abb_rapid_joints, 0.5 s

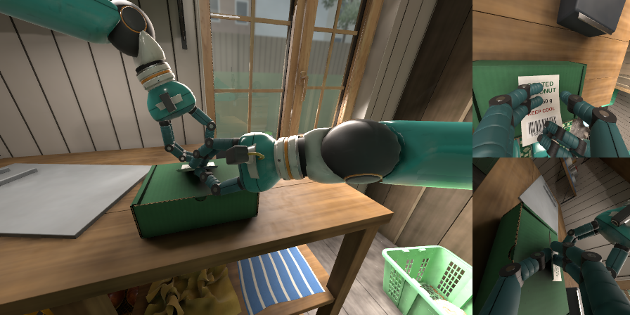R joints 47 55 -54 124 10 -24 71, 467 -6 109, 56 78 -29, 49 -3 87, 0, tips 0 -6 144, 12 7 146, -12 6 146. L joints 105 44 -87 84 -72 57 -31, 543 -2 115, 2 -38 -92, 5 -92 38, 26, tips 0 22 145, 12 -21 147, -12 -20 146. Torso joints 444. Base. Head -11 23. Camera 196 -18 241, 90 -18 -39, -20 -98 0
T_ROB_R: MoveAbsJ [47.5,55.0,-54.5,124.2,10.2,-24.2,71.1], vmax, fine, tool0;
T_ROB_R: g_MoveTo 0.0;
T_ROB_R: Set_thumb [0.0,-6.0,144.1];
T_ROB_R: Set_index [11.5,6.6,145.8];
T_ROB_R: Set_middle [-11.5,6.2,145.6];
T_ROB_L: MoveAbsJ [104.8,44.4,-87.4,83.8,-72.3,57.1,-30.8], vmax, fine, tool0;
T_ROB_L: g_MoveTo 25.7;
T_ROB_L: Set_thumb [0.0,22.3,145.3];
T_ROB_L: Set_index [11.5,-20.8,146.8];
T_ROB_L: Set_middle [-11.5,-20.4,146.5];
Set_torso [444.5];
Set_base [0.0,0.0,0.0];
Set_head [-11.3,22.8];

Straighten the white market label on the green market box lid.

T_ROB_R: MoveAbsJ [47.9,55.4,-54.8,124.0,10.7,-23.5,71.0], vmax, fine, tool0;
T_ROB_R: Set_thumb [0.0,5.0,138.9];
T_ROB_R: Set_index [11.5,-3.4,141.2];
T_ROB_R: Set_middle [-11.5,-3.7,140.8];
T_ROB_L: MoveAbsJ [105.3,43.0,-89.5,83.6,-72.6,54.7,-29.6], vmax, fine, tool0;
T_ROB_L: g_MoveTo 26.2;
T_ROB_L: Set_thumb [0.0,22.4,146.0];
T_ROB_L: Set_index [11.5,-21.1,146.9];
T_ROB_L: Set_middle [-11.5,-20.7,146.6];
Set_base [0.0,0.1,0.0];
